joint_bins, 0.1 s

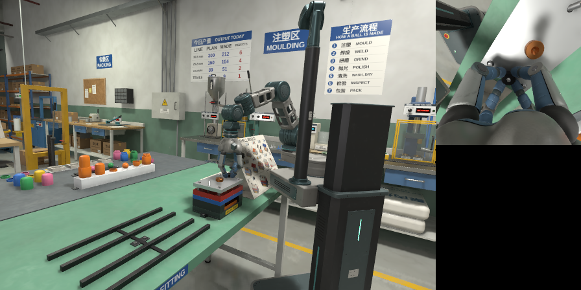R joints -11 -100 29 91 1 61 75, 71 428 936, 1 0 -100, 82 58 1, 21, tips 0 -19 156, 20 0 157, 0 21 157, -20 0 157. Torso joints 581. Base. Camera -894 746 1207, 95 -26 -15, -26 -97 5

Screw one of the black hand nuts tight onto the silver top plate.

127 128 128 128 129 129 168 10 128 128 128 128 128 128 128 128 128 128 128 128 128 128 128 128
